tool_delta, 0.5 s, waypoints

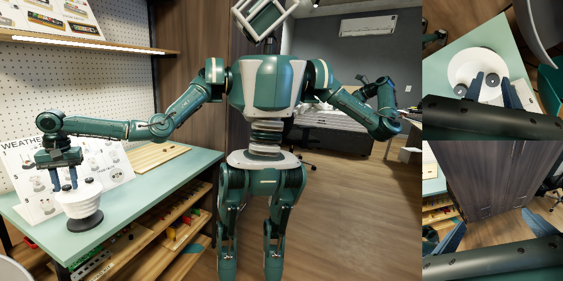R 700 162 1170, -52 53 67, 68 -22 70, 110. L -449 348 594, 0 100 0, -94 0 -34, 35. Base. Camera 504, 0 31 95, 100 -1 0

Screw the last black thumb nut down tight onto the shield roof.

R500500500 L501500500500500375500 B500500500
